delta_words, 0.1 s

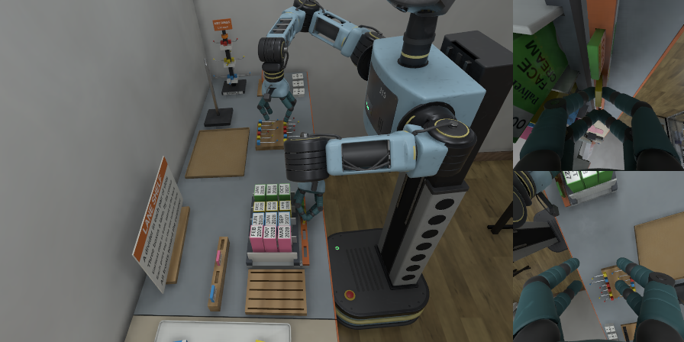R 2 584 858, 0 100 0, -95 0 32, 49, tips 19 -33 131, 19 32 131, -19 32 131, -19 -33 131. L 64 796 594, -25 79 -55, 96 25 -8, 1, tips 19 9 130, 19 -8 130, -19 -4 130, -19 5 130. Base. Camera 1656, -8 70 71, 99 12 0

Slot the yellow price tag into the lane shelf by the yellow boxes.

R right 0 open 1t500500500i500500500m500500500r500499500 L left 1 down 4 near 2 tipaway 4 cw 1 tipleft 5 close 1t500477487i500535475m500532475r500468476 B500500500
